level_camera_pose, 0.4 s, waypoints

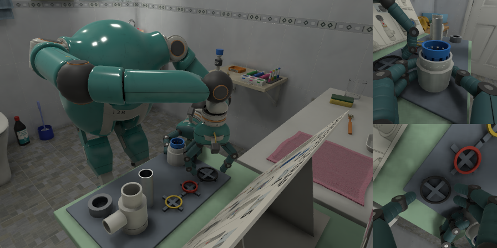R 78 420 538, 1 100 2, -100 1 -5, 62, tips 0 -40 140, 12 39 141, -12 39 140. L -7 422 611, -32 20 -92, -94 0 33, 50, tips 0 34 145, 12 -34 146, -12 -34 146. Camera 1254, 2 47 88, 100 -4 0
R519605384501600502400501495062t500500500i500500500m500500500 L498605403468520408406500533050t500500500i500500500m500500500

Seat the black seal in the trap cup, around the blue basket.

R519609385500600502400501495058t500503499i500498500m500498500 L498605403468520408406500533036t500467487i500528492m500529492
